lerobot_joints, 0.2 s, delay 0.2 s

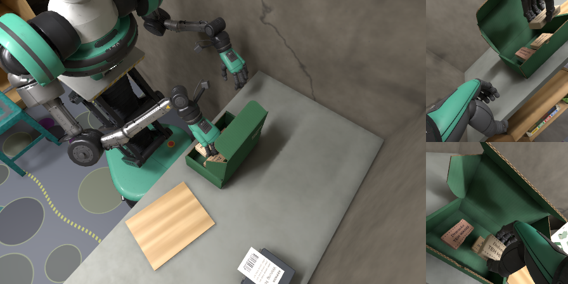R joints 40 13 -51 105 8 -94 52, 483 10 917, -1 -1 -100, 100 1 -1, 39, tips 16 19 124, 21 73 125, 3 72 125, -12 68 122, -28 69 109. L joints -19 19 19 136 34 -75 -9, 369 297 890, 7 -1 -100, -98 19 -7, 52, tips 15 -13 124, 21 -80 125, 4 -80 125, -12 -81 121, -27 -82 109. Torso joints 299. Base. Camera 754 -345 1755, -28 38 -88, 80 61 1
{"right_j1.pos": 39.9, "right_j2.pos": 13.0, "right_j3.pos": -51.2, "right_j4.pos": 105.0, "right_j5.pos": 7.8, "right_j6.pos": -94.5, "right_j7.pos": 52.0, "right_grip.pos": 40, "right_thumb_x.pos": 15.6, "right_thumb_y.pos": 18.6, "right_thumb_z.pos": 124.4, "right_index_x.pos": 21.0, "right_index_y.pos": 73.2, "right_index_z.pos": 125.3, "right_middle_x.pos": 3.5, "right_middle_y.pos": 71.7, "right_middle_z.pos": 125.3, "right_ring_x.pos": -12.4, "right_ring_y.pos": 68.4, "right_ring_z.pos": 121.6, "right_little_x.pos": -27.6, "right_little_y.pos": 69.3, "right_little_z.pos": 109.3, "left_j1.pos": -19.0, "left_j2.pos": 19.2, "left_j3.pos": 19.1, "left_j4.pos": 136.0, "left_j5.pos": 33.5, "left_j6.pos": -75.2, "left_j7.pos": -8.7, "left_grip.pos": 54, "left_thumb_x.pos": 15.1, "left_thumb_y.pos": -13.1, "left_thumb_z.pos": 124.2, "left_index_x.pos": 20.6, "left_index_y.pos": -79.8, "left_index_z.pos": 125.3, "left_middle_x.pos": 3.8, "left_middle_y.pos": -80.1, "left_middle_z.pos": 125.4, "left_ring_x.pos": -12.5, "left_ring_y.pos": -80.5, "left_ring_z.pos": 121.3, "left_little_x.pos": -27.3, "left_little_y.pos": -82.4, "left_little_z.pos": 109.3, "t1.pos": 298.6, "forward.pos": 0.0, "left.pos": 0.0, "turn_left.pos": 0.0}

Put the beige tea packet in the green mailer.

{"right_j1.pos": 39.3, "right_j2.pos": 12.4, "right_j3.pos": -53.1, "right_j4.pos": 94.8, "right_j5.pos": 6.4, "right_j6.pos": -83.8, "right_j7.pos": 52.8, "right_grip.pos": 24, "right_thumb_x.pos": 14.7, "right_thumb_y.pos": 21.8, "right_thumb_z.pos": 123.8, "right_index_x.pos": 21.0, "right_index_y.pos": 72.4, "right_index_z.pos": 125.2, "right_middle_x.pos": 3.6, "right_middle_y.pos": 70.2, "right_middle_z.pos": 124.9, "right_ring_x.pos": -12.2, "right_ring_y.pos": 67.5, "right_ring_z.pos": 121.9, "right_little_x.pos": -27.5, "right_little_y.pos": 69.5, "right_little_z.pos": 109.3, "left_j1.pos": -19.0, "left_j2.pos": 19.2, "left_j3.pos": 19.2, "left_j4.pos": 136.0, "left_j5.pos": 33.7, "left_j6.pos": -75.3, "left_j7.pos": -8.7, "left_grip.pos": 54, "left_thumb_x.pos": 15.4, "left_thumb_y.pos": -13.4, "left_thumb_z.pos": 124.1, "left_index_x.pos": 20.6, "left_index_y.pos": -80.0, "left_index_z.pos": 125.3, "left_middle_x.pos": 3.8, "left_middle_y.pos": -79.5, "left_middle_z.pos": 125.4, "left_ring_x.pos": -12.4, "left_ring_y.pos": -80.3, "left_ring_z.pos": 121.4, "left_little_x.pos": -27.4, "left_little_y.pos": -82.6, "left_little_z.pos": 109.3, "t1.pos": 298.1, "forward.pos": 0.0, "left.pos": -0.1, "turn_left.pos": 0.0}
